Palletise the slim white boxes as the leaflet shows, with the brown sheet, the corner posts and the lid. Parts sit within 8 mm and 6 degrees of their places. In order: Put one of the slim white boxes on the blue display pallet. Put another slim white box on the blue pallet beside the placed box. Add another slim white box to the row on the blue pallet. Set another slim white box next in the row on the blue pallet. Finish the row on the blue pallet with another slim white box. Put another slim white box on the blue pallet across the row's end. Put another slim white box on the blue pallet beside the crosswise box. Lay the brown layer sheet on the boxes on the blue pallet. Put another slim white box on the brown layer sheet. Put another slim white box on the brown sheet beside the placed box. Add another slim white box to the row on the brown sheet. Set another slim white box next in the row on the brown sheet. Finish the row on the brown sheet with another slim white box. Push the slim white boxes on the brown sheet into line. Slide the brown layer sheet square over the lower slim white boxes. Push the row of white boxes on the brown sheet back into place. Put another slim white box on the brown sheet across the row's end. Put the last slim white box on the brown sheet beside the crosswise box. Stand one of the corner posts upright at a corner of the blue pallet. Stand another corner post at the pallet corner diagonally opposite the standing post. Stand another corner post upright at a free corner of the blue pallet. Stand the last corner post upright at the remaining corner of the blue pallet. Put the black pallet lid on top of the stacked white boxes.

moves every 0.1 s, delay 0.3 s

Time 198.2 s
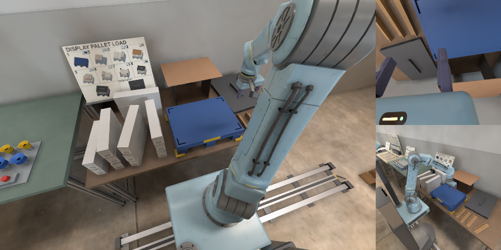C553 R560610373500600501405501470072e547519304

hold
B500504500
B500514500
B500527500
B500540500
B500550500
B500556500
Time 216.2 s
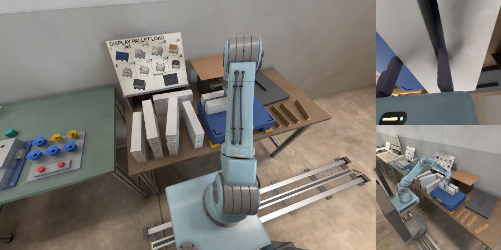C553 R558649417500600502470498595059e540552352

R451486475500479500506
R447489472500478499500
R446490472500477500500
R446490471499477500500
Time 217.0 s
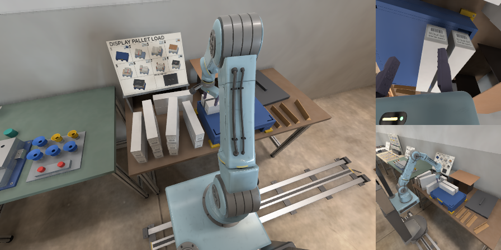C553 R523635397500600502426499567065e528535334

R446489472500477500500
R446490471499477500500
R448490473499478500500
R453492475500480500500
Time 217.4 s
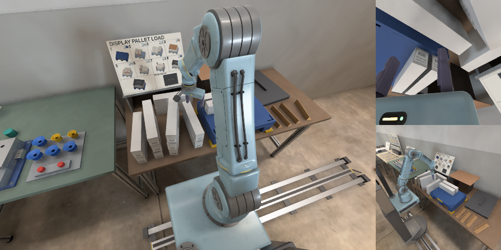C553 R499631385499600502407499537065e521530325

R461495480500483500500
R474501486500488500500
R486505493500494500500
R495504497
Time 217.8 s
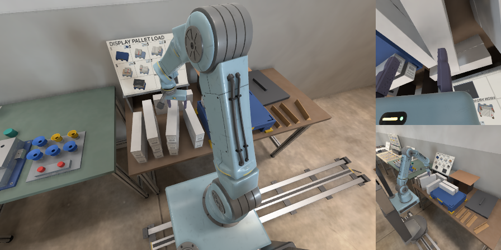C553 R478627373500600501400499506065e515528319

hold
hold
hold
R501515500
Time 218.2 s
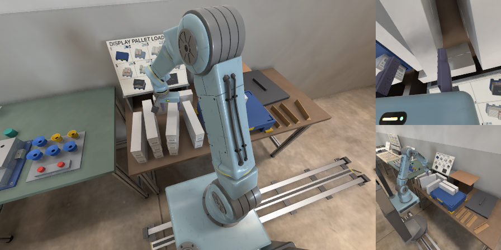C553 R472628370500600501400500497065e512528318

R501529500
R501533500
R502528500500500500492
R503516500
R504507500500500500476
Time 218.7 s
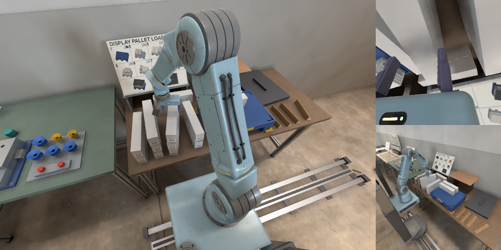C553 R472634370500600501400500497065e510530321

R504501500
R503500500
R502500500
hold
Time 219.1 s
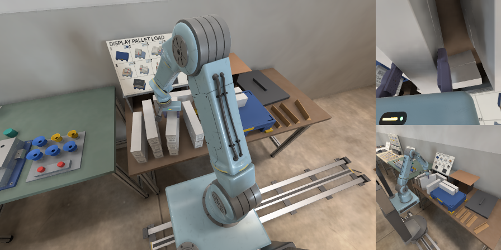C553 R473642370500600501400500497050e508533325

R500500500500500500490
hold
hold
hold
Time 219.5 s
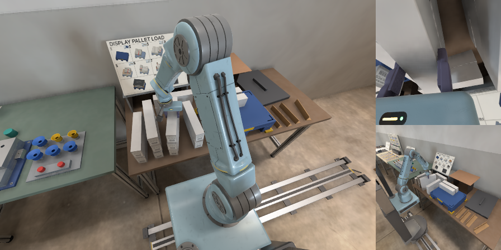C553 R474642370499600501400499497049e509533325

R500487500
R501474500
R507467500500502500500
R515469500500505500500
R532478499500512500500
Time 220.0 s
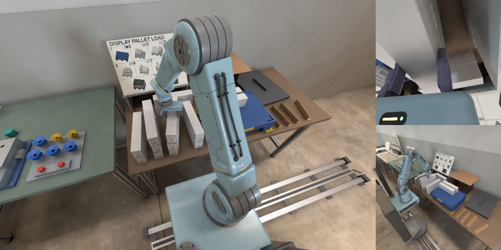C553 R474641370499600501400499497048e509532324

R548489498500518500500
R558496500500522500500
R561500503499523500500
R562501507499524500500
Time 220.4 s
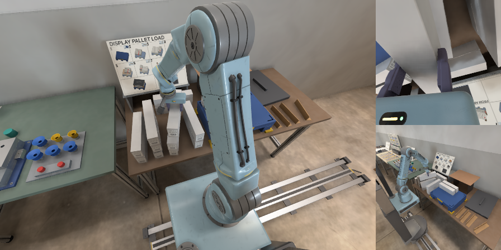C553 R482628370499600501400499507048e516526317

R561501511500525500500
R561501515500526500500
R559501519500525500500
R558501524500524499500
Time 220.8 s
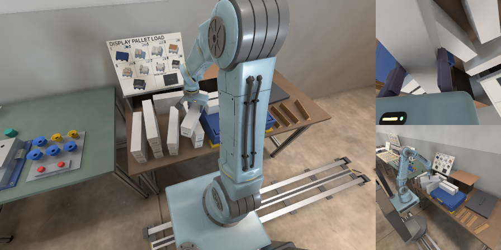C553 R508628372499600501408499540048e525523313

R556501527500524499500
R555501532500524500500
R551502534500523500500
R547507533501522500500e517518529
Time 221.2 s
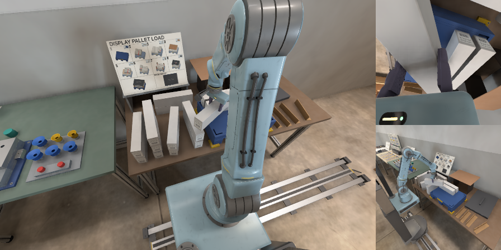C553 R533628380499600501430499571048e532524318

R538514529501518500500e516520529
R526524520500512500500e512520527
R513533511500507499500
R505533504
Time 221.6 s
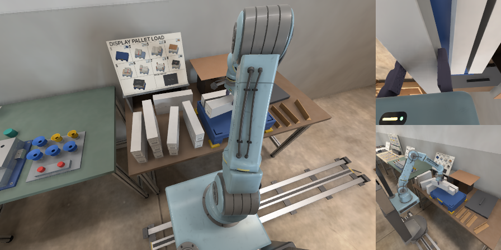C553 R556630394499600501459498591048e539531330

R501526501
R499514500
hold
hold
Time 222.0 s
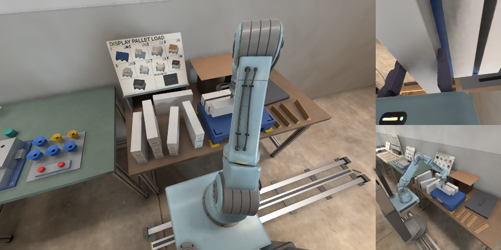C553 R564642401500600502471499596048e543540341

hold
R500508501
R499515503
R499515505
